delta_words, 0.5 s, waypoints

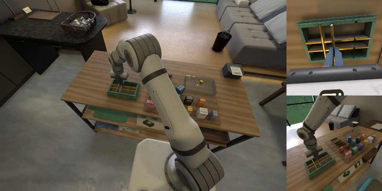R -159 679 579, 0 100 0, 98 0 -20, 3. Base. Camera 770, 0 82 57, 100 0 0

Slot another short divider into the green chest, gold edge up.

R left 1 down 5 near 1 tipaway 2 tipright 1 close 3 B500500500
